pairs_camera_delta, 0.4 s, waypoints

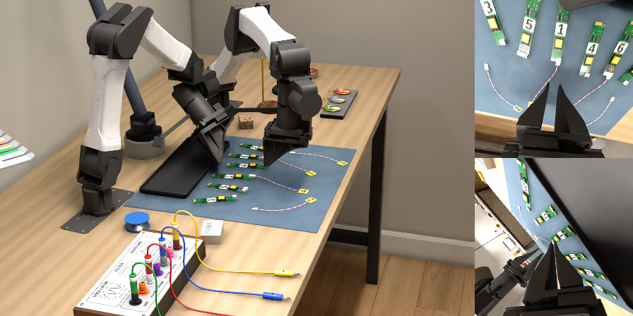R -46 3 1829, 62 77 -15, -33 43 84, 3. L 69 4 1801, -3 92 40, 27 -38 89, 17. Camera 823, -3 -90 -43

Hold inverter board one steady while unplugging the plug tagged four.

R: rotation rx=-0.1 ry=-0.1 rz=+0.0 | L: position x=-5 y=+9 z=+2 rotation rx=+0.3 ry=-0.6 rz=+0.1
